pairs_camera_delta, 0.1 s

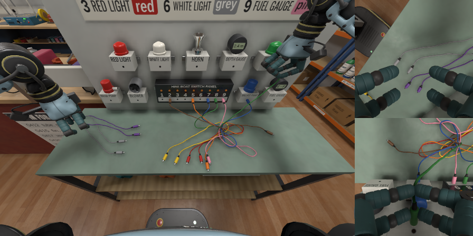R 368 -153 446, 0 64 77, -100 2 -1, 0, tips 19 -5 108, 19 7 109, -19 11 108, -19 -11 108. L -335 32 413, 0 67 74, -65 -56 51, 36, tips 19 26 110, 19 -26 110, -19 -26 111, -19 26 110. Base. Head 0 48. Camera 502, 0 -67 -75

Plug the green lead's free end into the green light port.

R: position x=+0 y=-10 z=+8 rotation rx=+0.4 ry=-0.5 rz=-0.5 thumb thumb_x=+0 thumb_y=+7 thumb_z=-6 index index_x=+0 index_y=-12 index_z=-10 middle middle_x=+0 middle_y=-11 middle_z=-8 ring ring_x=+0 ring_y=+12 ring_z=-8 | L: position x=+0 y=+0 z=+0 rotation rx=+0.0 ry=+0.0 rz=+0.0 grip=-1 thumb thumb_x=+0 thumb_y=+0 thumb_z=+0 index index_x=+0 index_y=+0 index_z=+0 middle middle_x=+0 middle_y=+0 middle_z=+0 ring ring_x=+0 ring_y=+1 ring_z=+0 | base forward=+0 left=+0 turn_left=+0.0 | head pan=-0.1 tilt=-0.1
